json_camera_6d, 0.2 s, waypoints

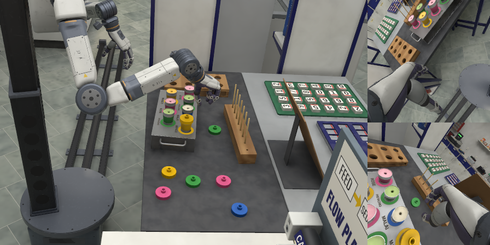R 76 -78 1504, -6 79 61, 84 -29 46, 26, tips 15 26 124, 24 68 126, 6 67 125, -10 41 66, -22 39 59. L -298 -271 1797, -34 71 62, -89 -46 3, 96, tips 15 12 123, 21 -106 124, 4 -106 125, -13 -107 122, -28 -104 102. Base. Camera 953, 7 -82 -57
{"right": {"position": [0.076, -0.078, 1.504], "rotation": [-0.536, -0.544, 0.645, 0.842, -0.288, 0.457], "gripper": 0.026, "thumb": [0.015, 0.026, 0.124], "index": [0.024, 0.068, 0.126], "middle": [0.006, 0.067, 0.125], "ring": [-0.010, 0.041, 0.066], "little": [-0.022, 0.039, 0.059]}, "left": {"position": [-0.298, -0.271, 1.797], "rotation": [-0.301, 0.538, -0.788, -0.890, -0.456, 0.029], "gripper": 0.096, "thumb": [0.015, 0.012, 0.123], "index": [0.021, -0.106, 0.124], "middle": [0.004, -0.106, 0.125], "ring": [-0.013, -0.107, 0.122], "little": [-0.028, -0.104, 0.102]}, "base": [0.000, 0.000, 0.000]}

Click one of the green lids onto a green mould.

{"right": {"position": [0.102, -0.077, 1.530], "rotation": [-0.674, -0.491, 0.552, 0.736, -0.373, 0.566], "gripper": 0.026, "thumb": [0.015, 0.026, 0.124], "index": [0.023, 0.067, 0.126], "middle": [0.006, 0.067, 0.125], "ring": [-0.010, 0.041, 0.066], "little": [-0.022, 0.039, 0.059]}, "left": {"position": [-0.298, -0.271, 1.797], "rotation": [-0.300, 0.537, -0.788, -0.890, -0.456, 0.029], "gripper": 0.096, "thumb": [0.015, 0.012, 0.123], "index": [0.021, -0.106, 0.124], "middle": [0.004, -0.106, 0.125], "ring": [-0.013, -0.107, 0.122], "little": [-0.028, -0.104, 0.102]}, "base": [0.000, 0.000, 0.000]}
